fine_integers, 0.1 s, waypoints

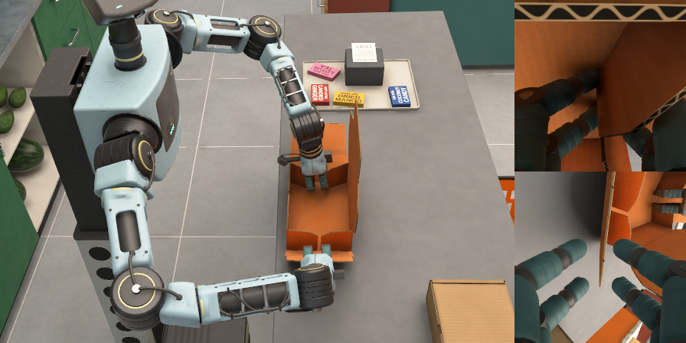R 446 -286 1009, 8 72 -69, -8 69 72, 20, tips 19 -18 131, 19 18 131, -19 18 131, -19 -18 131. L 457 91 879, 16 5 -99, 2 100 6, 0, tips 18 7 130, 19 -7 129, -19 -4 129, -19 11 132. Base. Camera 405 -1112 2070, -7 73 -68, 100 4 -5
44641,-28584,100852,-634,27890,11894,1976,1876,-1798,13105,1857,1798,13077,-1857,1803,13102,-1857,-1794,13126,45697,9120,87948,327,29849,818,0,1778,732,12986,1857,-674,12900,-1857,-381,12905,-1857,1130,13240,0,0,0

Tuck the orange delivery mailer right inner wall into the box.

44433,-29238,100124,726,28252,11943,1924,1874,-1739,13117,1857,1829,13133,-1857,1885,13134,-1857,-1819,13150,45652,9003,86966,347,29685,794,0,1854,-260,12581,1857,702,12299,-1857,732,12303,-1857,-922,12289,28,-34,2
